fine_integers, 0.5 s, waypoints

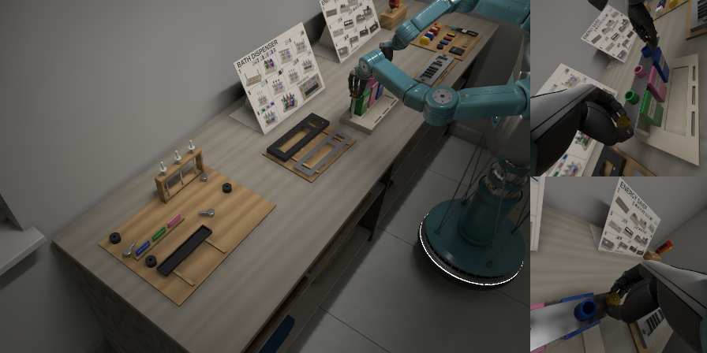R 592 -111 153, 0 0 -100, 46 -89 0, 22, tips 14 29 124, 24 65 125, 7 66 126. L 646 133 152, 0 0 -100, -62 79 0, 22, tips 19 -28 125, 24 -66 125, 6 -65 125. Base. Camera 377 1563 1139, 29 -64 -72, -91 -42 1
59183,-11127,15281,-30527,-7413,-68,2162,1395,2877,12395,2450,6508,12541,680,6571,12556,64560,13325,15214,-10248,29687,27,2239,1884,-2791,12452,2386,-6560,12503,602,-6500,12497,0,0,0

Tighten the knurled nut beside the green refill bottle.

59182,-11127,15381,-30531,-7380,-65,2735,1395,2577,12395,2450,6708,12541,642,6846,12557,64565,13335,15194,-10240,29694,20,2769,1567,-2550,12453,2386,-6760,12503,604,-6770,12499,5,18,2
